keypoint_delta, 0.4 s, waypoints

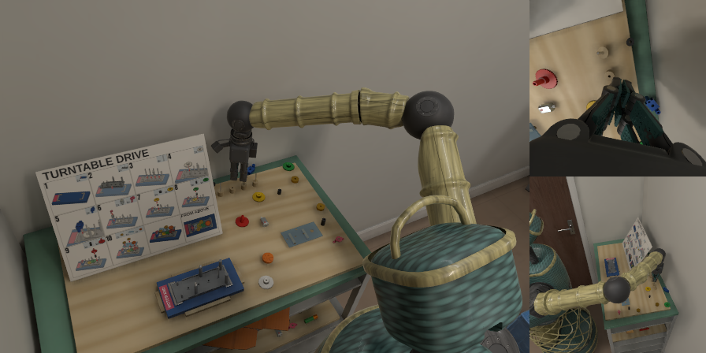R -2 985 968, 0 100 0, 9 0 100, 2. Camera 1059, 6 71 70, 100 -8 0

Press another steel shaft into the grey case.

R499467500501499505501499496
